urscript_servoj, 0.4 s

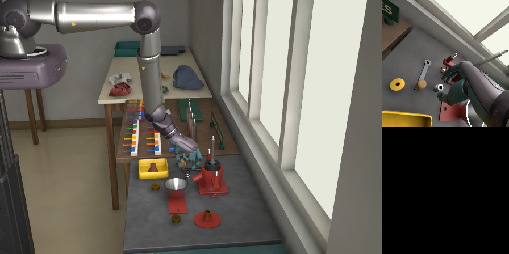R joints -1 91 16 85 34 -40 -27, 547 97 56, -1 0 -100, 98 -21 0, 34, tips 15 23 125, 24 71 125, 6 71 125, -10 40 67, -22 39 59. Torso joints 969. Base. Camera 423 -1215 751, 10 92 -38, 99 -10 0
servoj([-0.0200, 1.5819, 0.2863, 1.4914, 0.5901, -0.6961, -0.4762])
rq_move(166)
set_thumb([0.015, 0.023, 0.125])
set_index([0.024, 0.071, 0.125])
set_middle([0.006, 0.071, 0.125])
set_ring([-0.010, 0.040, 0.067])
set_little([-0.022, 0.039, 0.059])
set_torso([0.969])
set_base([0.000, 0.000, 0.0000])

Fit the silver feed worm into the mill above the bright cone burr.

servoj([-0.0171, 1.6295, 0.2865, 1.4497, 0.5561, -0.7013, -0.4552])
rq_move(193)
set_thumb([0.015, 0.029, 0.125])
set_index([0.024, 0.067, 0.126])
set_middle([0.006, 0.066, 0.125])
set_little([-0.021, 0.039, 0.059])
set_base([0.000, 0.000, -0.0002])
